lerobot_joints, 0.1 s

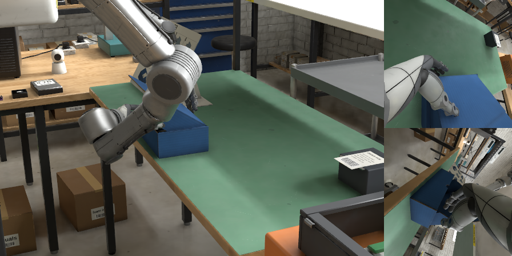R joints 42 19 -124 89 -60 -79 46, 401 43 889, 98 -1 -22, 1 100 0, 26, tips 15 30 134, 25 72 136, 7 71 135, -11 72 131. L joints 46 56 -81 81 136 -34 19, 536 219 895, -46 -80 -38, -77 14 62, 104, tips 9 7 133, 25 -112 135, 7 -113 135, -11 -113 131. Torso joints 926. Base. Camera -109 -1514 1477, 35 87 -35, 93 -37 -2
{"right_j1.pos": 41.6, "right_j2.pos": 19.0, "right_j3.pos": -124.2, "right_j4.pos": 89.0, "right_j5.pos": -59.9, "right_j6.pos": -78.9, "right_j7.pos": 45.7, "right_grip.pos": 25, "right_thumb_x.pos": 15.1, "right_thumb_y.pos": 29.6, "right_thumb_z.pos": 134.4, "right_index_x.pos": 25.2, "right_index_y.pos": 71.6, "right_index_z.pos": 135.5, "right_middle_x.pos": 6.7, "right_middle_y.pos": 71.5, "right_middle_z.pos": 135.2, "right_ring_x.pos": -11.5, "right_ring_y.pos": 72.2, "right_ring_z.pos": 131.0, "left_j1.pos": 46.2, "left_j2.pos": 55.9, "left_j3.pos": -81.1, "left_j4.pos": 81.1, "left_j5.pos": 136.2, "left_j6.pos": -33.7, "left_j7.pos": 19.4, "left_grip.pos": 100, "left_thumb_x.pos": 9.2, "left_thumb_y.pos": 7.4, "left_thumb_z.pos": 132.9, "left_index_x.pos": 25.0, "left_index_y.pos": -112.1, "left_index_z.pos": 134.8, "left_middle_x.pos": 6.7, "left_middle_y.pos": -112.6, "left_middle_z.pos": 135.5, "left_ring_x.pos": -11.4, "left_ring_y.pos": -113.2, "left_ring_z.pos": 131.2, "t1.pos": 926.0, "forward.pos": 0.0, "left.pos": 0.0, "turn_left.pos": 0.0}

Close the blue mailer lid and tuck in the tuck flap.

{"right_j1.pos": 40.0, "right_j2.pos": 18.4, "right_j3.pos": -125.2, "right_j4.pos": 92.5, "right_j5.pos": -59.3, "right_j6.pos": -82.6, "right_j7.pos": 42.4, "right_grip.pos": 31, "right_thumb_x.pos": 14.8, "right_thumb_y.pos": 27.4, "right_thumb_z.pos": 134.4, "right_index_x.pos": 25.2, "right_index_y.pos": 73.7, "right_index_z.pos": 135.6, "right_middle_x.pos": 6.7, "right_middle_y.pos": 74.5, "right_middle_z.pos": 135.3, "right_ring_x.pos": -11.5, "right_ring_y.pos": 74.3, "right_ring_z.pos": 131.0, "left_j1.pos": 46.2, "left_j2.pos": 56.0, "left_j3.pos": -81.2, "left_j4.pos": 81.3, "left_j5.pos": 136.2, "left_j6.pos": -33.4, "left_j7.pos": 19.4, "left_grip.pos": 99, "left_thumb_x.pos": 9.8, "left_thumb_y.pos": 6.0, "left_thumb_z.pos": 133.3, "left_index_x.pos": 24.9, "left_index_y.pos": -112.1, "left_index_z.pos": 134.7, "left_middle_x.pos": 6.6, "left_middle_y.pos": -112.6, "left_middle_z.pos": 135.4, "left_ring_x.pos": -11.5, "left_ring_y.pos": -113.0, "left_ring_z.pos": 131.5, "t1.pos": 925.2, "forward.pos": 0.0, "left.pos": 0.1, "turn_left.pos": 0.0}
